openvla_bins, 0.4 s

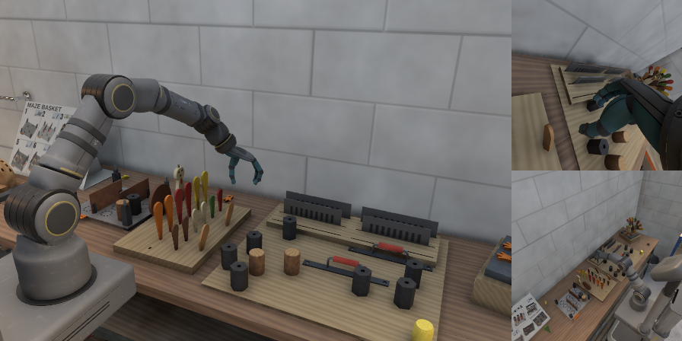R -33 28 1223, -1 93 37, 99 -4 11, 50, tips 12 8 104, 18 71 105, 3 70 105. Base. Camera 657, 1 -93 -38

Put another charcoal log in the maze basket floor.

169 152 125 127 144 136 158 128 128 128 128 128 128 128 128 128 128 128 128
